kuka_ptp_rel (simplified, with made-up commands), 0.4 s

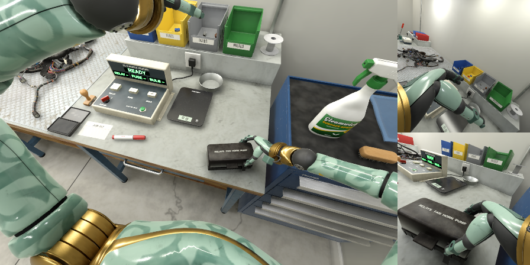R joints 99 42 52 101 75 10 -114, 432 -63 61, -17 52 -84, 96 29 -2, 73, tips 13 -5 104, 18 80 105, 3 81 105. L joints 152 40 75 101 78 82 -35, 462 152 471, 78 -44 -45, -46 -88 6, 81, tips 13 10 103, 18 -89 104, 3 -89 105. Torso joints 725. Camera 124 18 597, 54 15 -83, 27 -96 0

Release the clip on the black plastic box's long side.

R: PTP_REL {A1 -0.21, A2 -2.19, A3 3.60, A4 -5.15, A5 25.54, A6 8.06, A7 -21.10}
R: GRIP(58.0)
R: SET_thumb({thumb_x -0.2, thumb_y -6.1, thumb_z 0.6})
R: SET_index({index_x -0.4, index_y 4.3, index_z 0.1})
R: SET_middle({middle_x 0.2, middle_y 2.3, middle_z 0.0})
L: PTP_REL {A1 0.03, A2 -0.09, A3 0.03, A4 -0.21, A5 0.08, A6 0.00, A7 -0.14}
